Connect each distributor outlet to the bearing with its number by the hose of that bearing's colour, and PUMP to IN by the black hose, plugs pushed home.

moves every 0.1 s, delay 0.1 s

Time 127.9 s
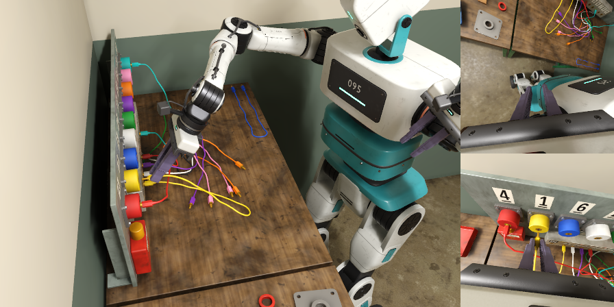C541 R453686442445583488479500598014e507628523 L608656434477591534453459578029e668640372

R493500498
R492500498
R492500498
R492500499
hold
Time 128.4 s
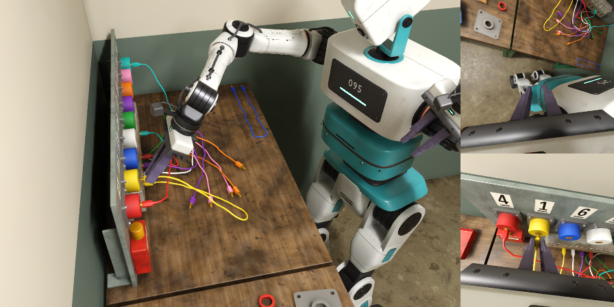C541 R451686441446584489479500598014e508629520 L608656434477591534453459578029e668640372

hold
R489500498
R484499497
R480499496
R476499495
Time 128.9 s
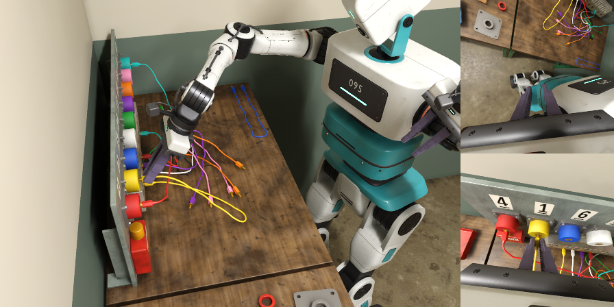C541 R449686441448585490479499598014e508630519 L609656434477591534453459578029e668640372

R475499496
R476498496
hold
hold
hold
R487498498e498495508
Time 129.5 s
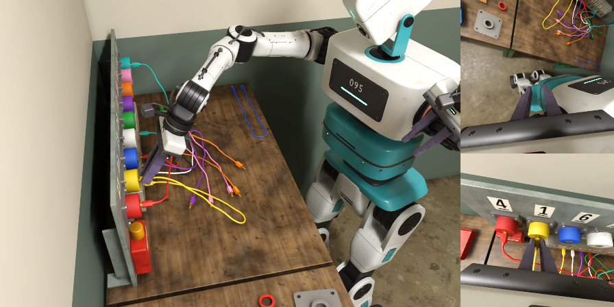C541 R448687440450586491479499598014e509631516 L609656434477591533453459578029e668640372

R494499500e497491513
R498499500e497494511
R500499501499500503514
R501499501
hold
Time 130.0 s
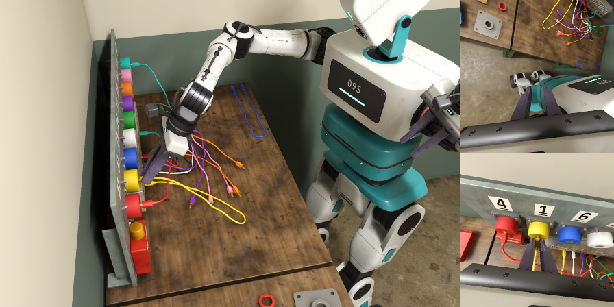C541 R448687440446584489479500598014e508629520 L608656434477591534453459578029e668640372

hold
hold
hold
hold
hold
R504491500500500500492
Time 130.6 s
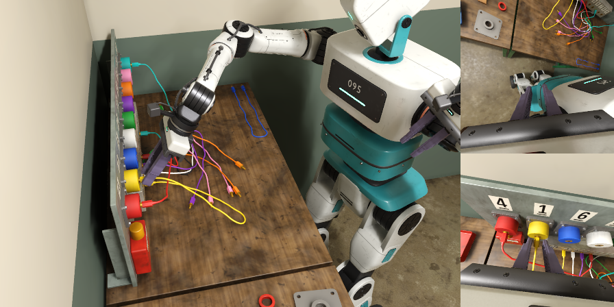C541 R448687441445583489479500598028e508629520 L608656434477591534453459578029e668640372

R508482503
R512477515500503500500
R511480529500507500500
R500498544500510501500
R488519554500512501500e491500538
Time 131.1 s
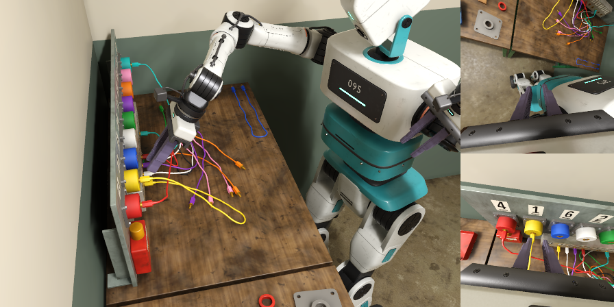C541 R453678449444582492486500599027e506623530 L608656434477591534453459578029e668640372

R483529559500512500500
R485527559500511500500
R488528559501509500500
R488530558501508500500e497512541
R488532557500508499500e500511539
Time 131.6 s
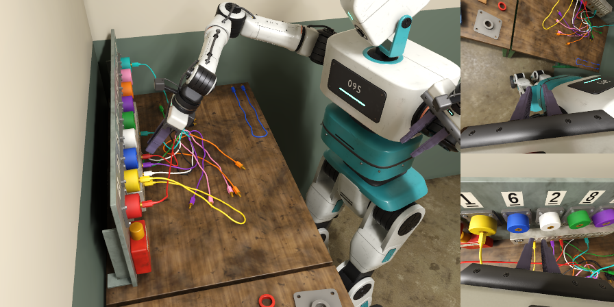C541 R446691478442581502504500600020e503627549 L608656434477591534453459578029e668641372

R489534555500507499500e502513539
R489536553500505500500e503516536
R489538550500504500500
R491541543501503500500
R493540533501503500500
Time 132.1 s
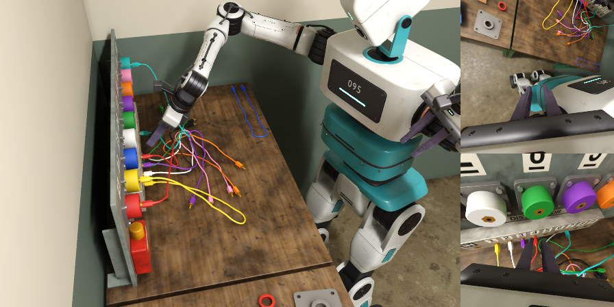C541 R439712510443582509516500599020e505637572 L608656434477591534453459578029e668641372

R496531520
R498520509
R499510502
hold
R500500499
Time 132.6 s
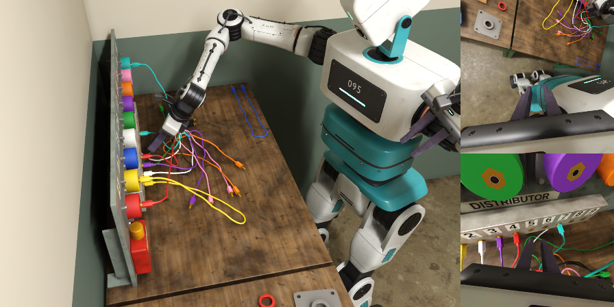C541 R438724517443582511518500598020e505642574 L608656434477591534453459578029e668641372

hold
hold
R497505499500503500500
R493512499500507500500e495502485
R489518499500509500500
R487521499500509500500
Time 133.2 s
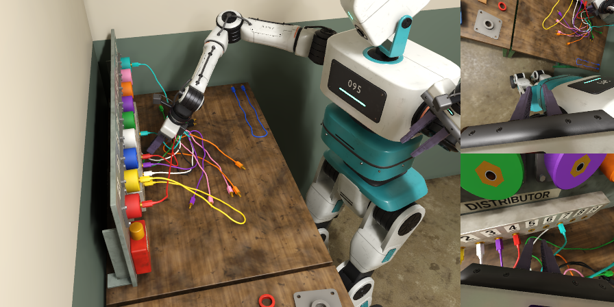C541 R436728517444582514524500597020e503643568 L608656434477591534453459578029e668640372

R490517500500506500500
R495511501
R498505501
hold
hold
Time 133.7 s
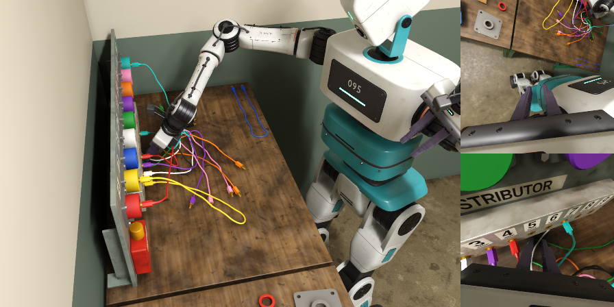C541 R432734517445582518531500595020e502647564 L608656434477591534453459578029e668640372

R500500499500500500480
R500500500
hold
hold
hold
hold
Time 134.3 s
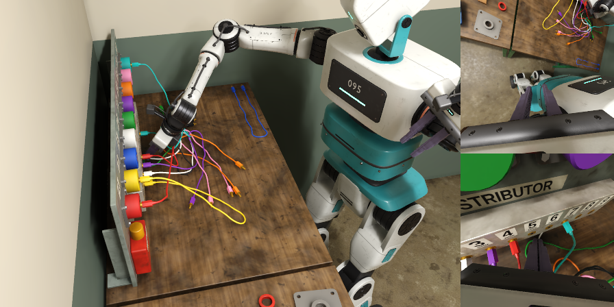C541 R432734517445582518531500595001e502647564 L608656434477591534453459578029e668640372

hold
hold
R504499499499501499500
R509497498499502497500
R516494496498503495500
R521493495498504494500
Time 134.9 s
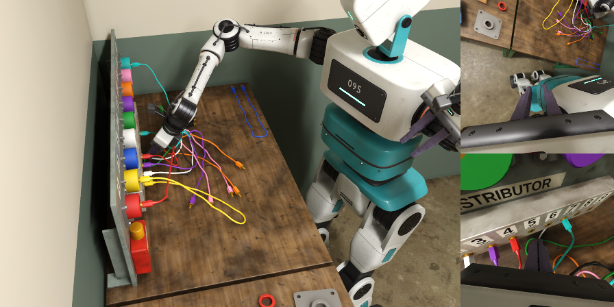C541 R435734517448584518533500594001e502646565 L608656434477591534453459578029e668640372

R523494495498504493500
R524495495497504492500e501492502
R525496496497505492500
R525496497497505492500
R523498497497503493500
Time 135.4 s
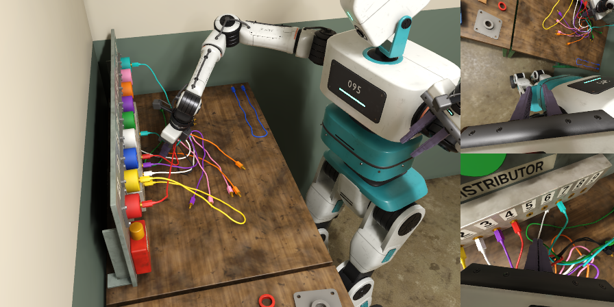C541 R448731514461591517541500591001e502643566 L608656434477591534453459578029e668641372

R520499497497502494500
R514499497498502496500
R509499498499502497500
R505500499
hold
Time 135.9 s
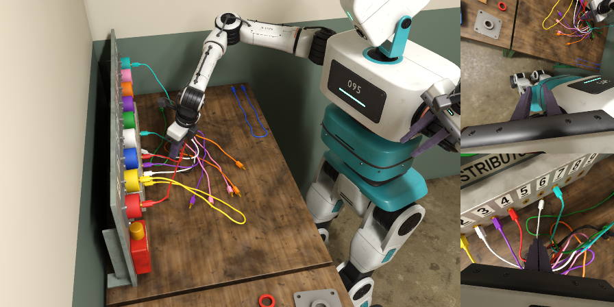C541 R456730513469594515544500590000e503643569 L608656434477591534453459578029e668641372

hold
R505501501499498497500
R510501502497496493500
R515501503496495490500
R518500503495495488500
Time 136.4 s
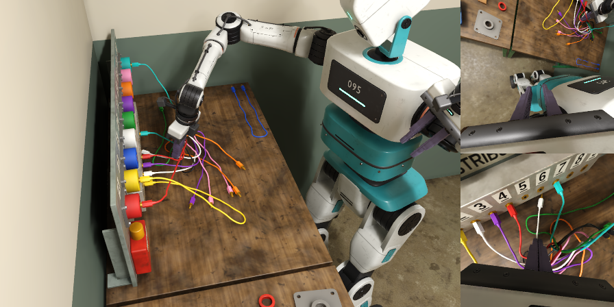C541 R458730513475596511541500591000e504643571 L608656434477591534453459578029e668641372

R516501502496496490500
R510501502497498494500
R506501502499499497500
hold
hold
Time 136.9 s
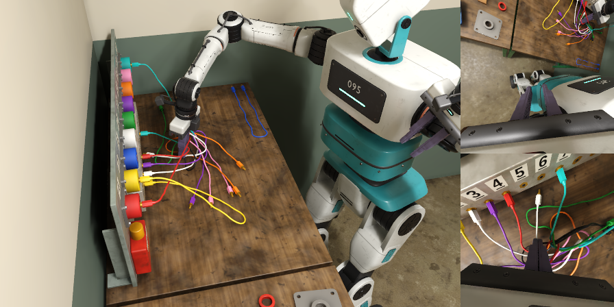C541 R463730514487599505536500593000e505644575 L608656434477591534453459578029e668641372

hold
R502501502500500500514
hold
hold
hold
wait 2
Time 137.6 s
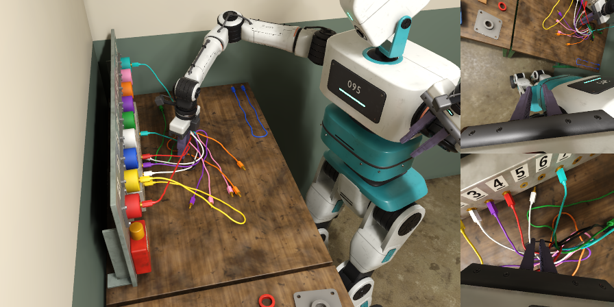C541 R463730513487599505536500593012e505644575 L608656434477591534453459578029e668641372

R501499502500500500514
R497495503501499502500
R489490506503497507500
R478484510504496512500e502489503
R469484512505495516500e502490503
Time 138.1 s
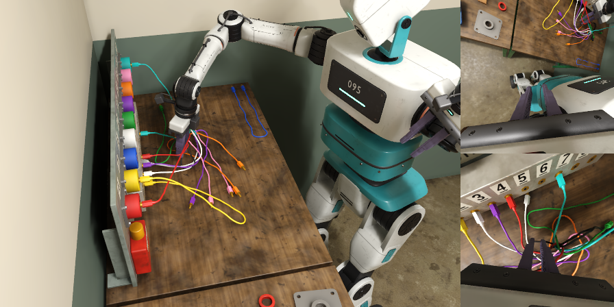C541 R461727514482598507534500594023e505643575 L608656434477591534453459578029e668641372

R462490512506494519500
R461497511506494519500
R464502508505495518500
R472504506503496514500
R482504504502497509500
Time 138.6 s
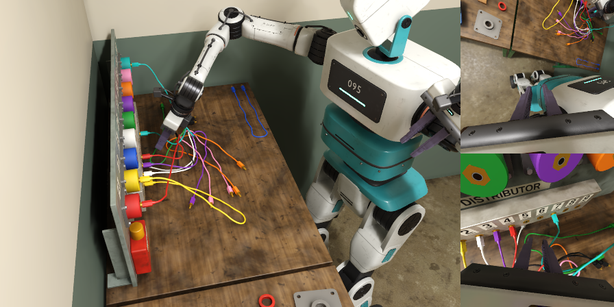C541 R443724520452587513525499597026e506641576 L608656434477591534453459578029e668640372

R490502502501499505500
R496501500
hold
hold
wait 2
R501493499500499500474
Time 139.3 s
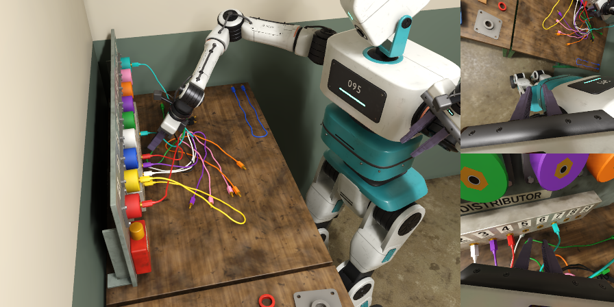C541 R438725521444582513523500597026e505643575 L608656434477591534453459578029e668640372

R503484498500498501500
R509473495500495502500
R515465492500493502500e507484512
R523464488500492502500
R531469485501490502500
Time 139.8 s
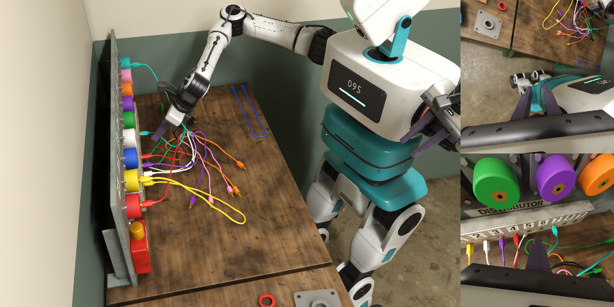C541 R441714519442581509516501599000e507639579 L608656434477591534453459578029e668640372

R536478483501489502500
R539487482500489502500
R540500482500490502500
R538512483500490502500
R526526484500491503500e495507493
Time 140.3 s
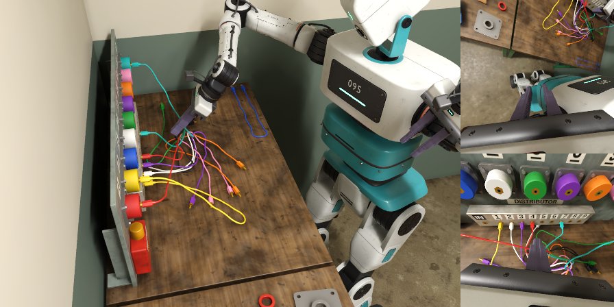C541 R461704509437578498497500600000e510636584 L608656434477591534453459578029e668640372

R509533486500493504500e493510490
R486530488500495503500e493510489
R467521490e494507490
R460511492499500500500e495503489
R463504494499501500500e496501490
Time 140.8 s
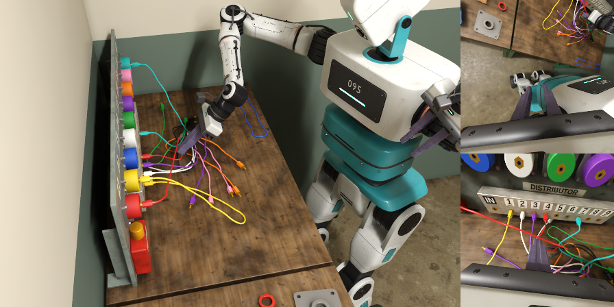C541 R461718502434574491486499599000e507640579 L608656434477591534453459578029e668640372

R472500496500502500500
R483500497500502500500
R491500498
hold
hold
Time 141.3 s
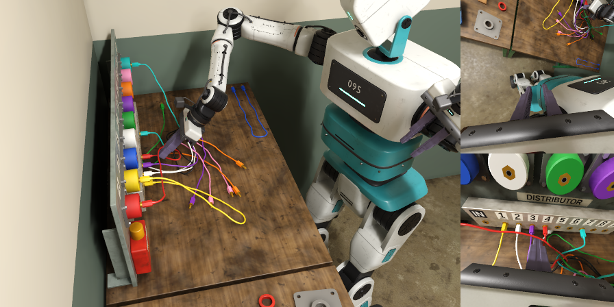C541 R448719500434575492488500599000e505641574 L608656434477591534453459578029e668641372

hold
hold
R497503500500502500500
R493507500500504500500
R490513501500507500500
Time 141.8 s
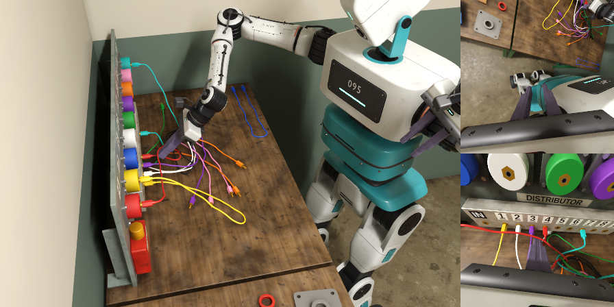C541 R447719500434574493489500599000e505641573 L608656434477591534453459578029e668641372

R489517502500509500500
R492516502500509500500
R496513501500506500513
R498507501500503500500
hold
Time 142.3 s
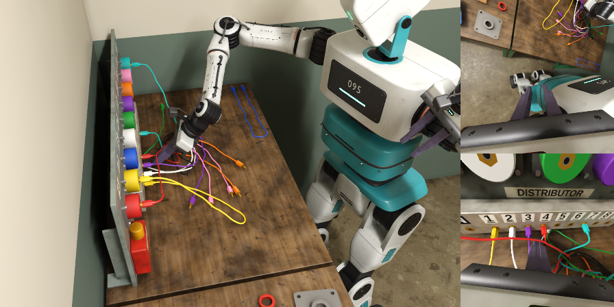C541 R443727500434575502503500600000e502645566 L608656434477591534453459578029e668641372

hold
hold
hold
R500501501500501500500
R499503502500503500500
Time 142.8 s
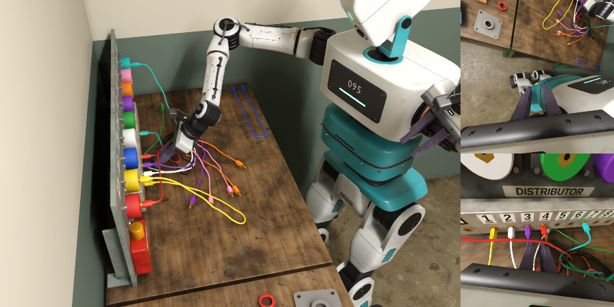C541 R443727501433575503504500600013e502645566 L608656434477591534453459578029e668641372

R497506504500507500500
R494510506500510500500e497503485
R492513508500513500500
R492514508500512500500
R493515507500510500500
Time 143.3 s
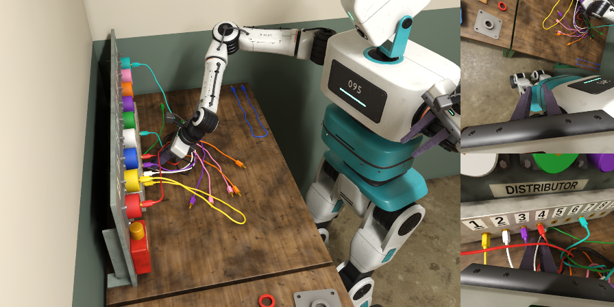C541 R441731502434574513519500598013e501647560 L608656434477591534453459578029e668641372

R495513506500507500500
R497509503500504499500
R498506503500502499500
hold
hold
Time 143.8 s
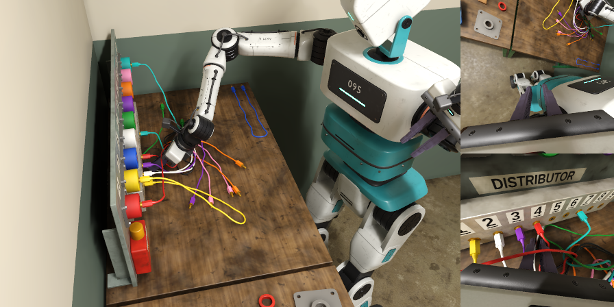C541 R439735504436574519528500596013e500650556 L608656434477591534453459578029e668641372

R499502501500500500487
hold
hold
hold
hold
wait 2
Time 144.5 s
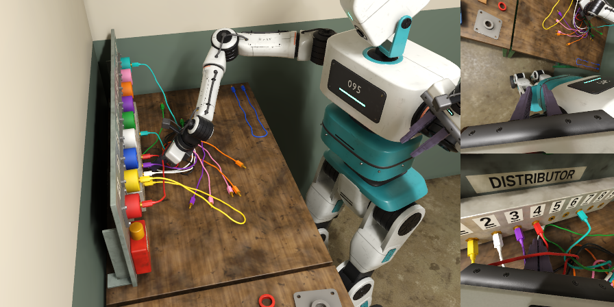C541 R439735504436574519528500596001e500650556 L608656434477591534453459578029e668641372

hold
hold
R504499497500496499500
R510497494499492497500
R518495490499486494500
R525494487499482492500
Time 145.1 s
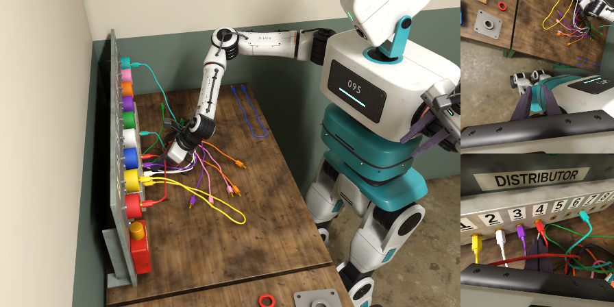C541 R441735503436576515522500597001e501649558 L608656434477591534453459578029e668641372

R530492487499483492500e504488520
R532490489499487493500e504488516
R532489494500492496500e503490511 Le501499501
R531487498500496498500
R530485501500499500500
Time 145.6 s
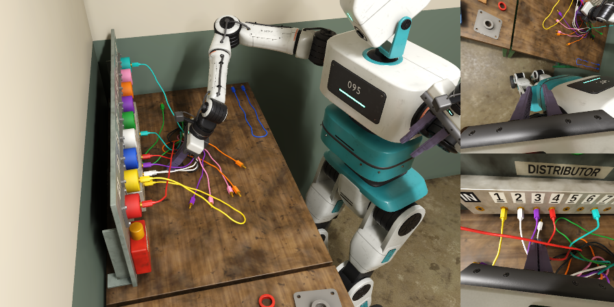C541 R456730497444583498496500600001e503644567 L608656434477591534453459578029e668641372

R529485504500500501500
R528484505500499503500
R528484506500497504500
R529486508500493504500e506494515
R531489509500490504500e507494518
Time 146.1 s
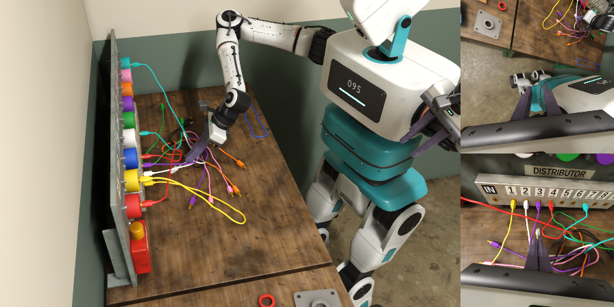C541 R471721499440580495493501600001e504641572 L608656434477591534453459578029e668640372

R532493509500489504500
R532495509500488503500
R529499509500489501500
R521500506500493500500
R514501503501496499500
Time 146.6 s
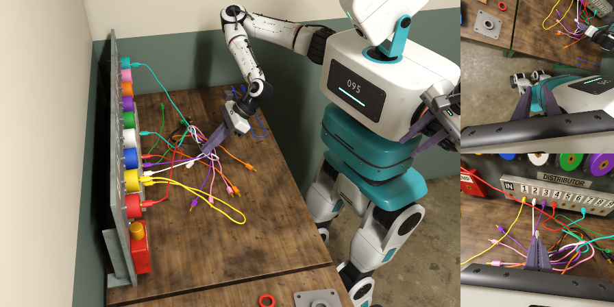C541 R484717503435574482474501597001e509642583 L608656434477591534453459578029e668640372

R510502502
hold
hold
hold
hold
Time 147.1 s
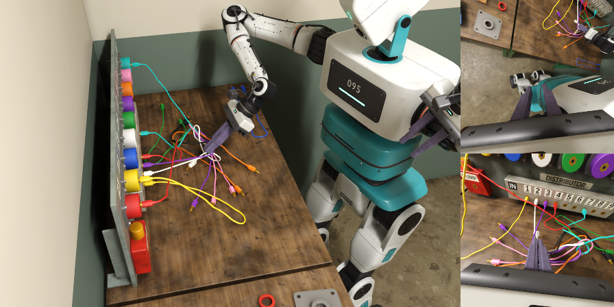C541 R485716503434572480472500596001e509642584 L608656434477591534453459578029e669640372

hold
hold
hold
R507501504502504496500
R504499506502510496500
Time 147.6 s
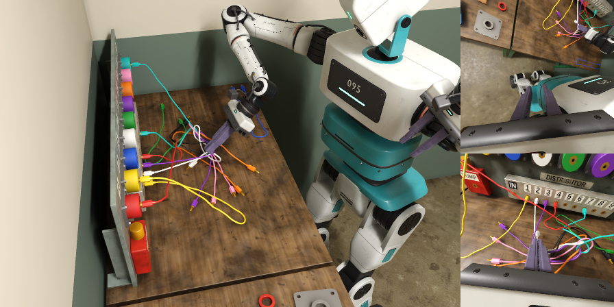C541 R485716503434573480472500596001e509642584 L608656434477591534453459578029e668640372

R500497509502517495500
R496493512502523494500e491490477
R493486514502525493500e494486480
R490478515501523494500e498487490
R489472513501514496500e503486503
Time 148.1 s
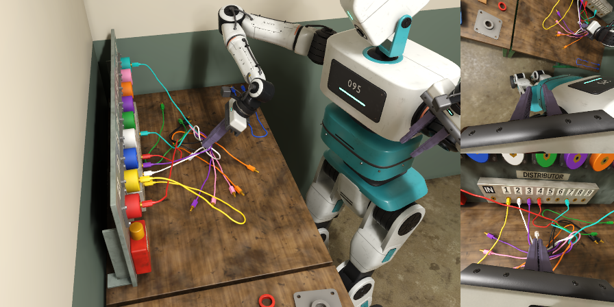C541 R483713508437577503504499600001e506638575 L608656434477591534453459578029e668640372

R490468510500503497500e509485515
R492465507500493498500
R494464505500486499500
R498466502500479499500
R502469501500474499500
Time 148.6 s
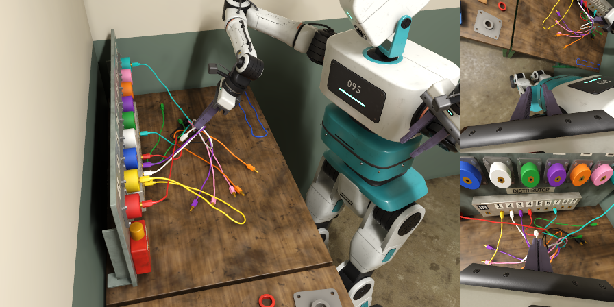C541 R477696512440580503505499600001e511633584 L608656434477591534453459578029e668640372

R503474500500473500500
R505479499499472500500
R506483498499473500500
R506487498499475500500
R504492498500481500500
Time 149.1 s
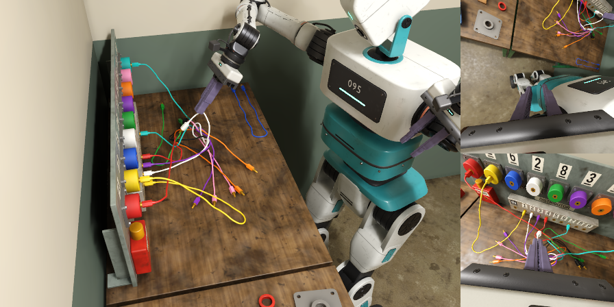C541 R480684512447581474457500590001e524639603 L608656434477591534453459578029e668640372

R502495499500488500500
hold
hold
R500500499500500500500
hold
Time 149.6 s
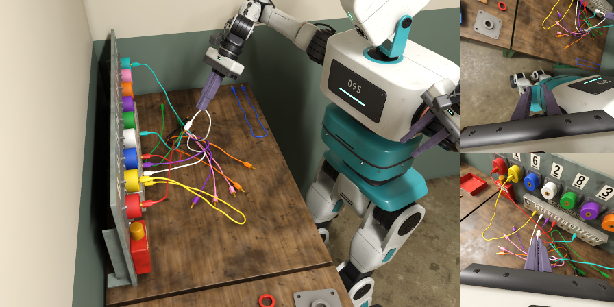C541 R481681511453580464440501580001e529642608 L608656434477591534453459578029e668640372

R500500500
hold
R500500501
R500501501
hold
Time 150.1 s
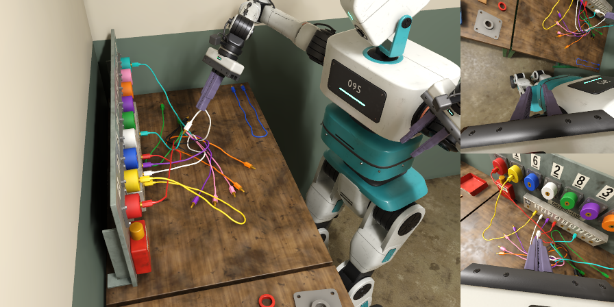C541 R481681511453580464440501580001e529642608 L608656434477591534453459578029e668640372

hold
hold
hold
R503501499500495500500
R507503497500489500500
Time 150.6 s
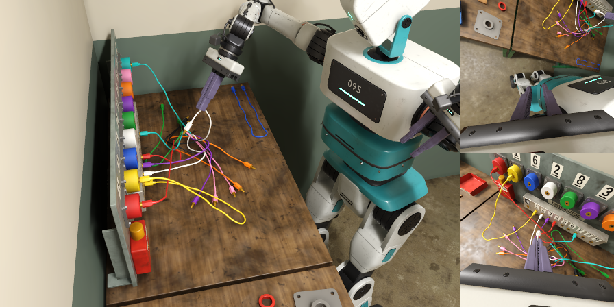C541 R481682511453581463439501579001e529642608 L608656434477591534453459578029e668640372

R513506495499482501500
R517508493499476501500
R519510492499473501500
R519511491499473501500
R520512491499473501500
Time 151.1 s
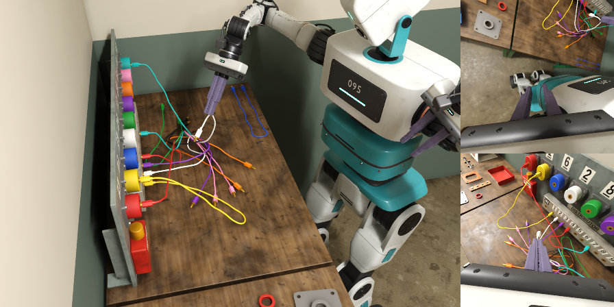C541 R488685508468580449416500554001e535646612 L608656434477591534453459578029e668640372

R521512491499472501500
R521512491499472500500
R521514490499472500500
R522515489499472500500
R523517489498473500500
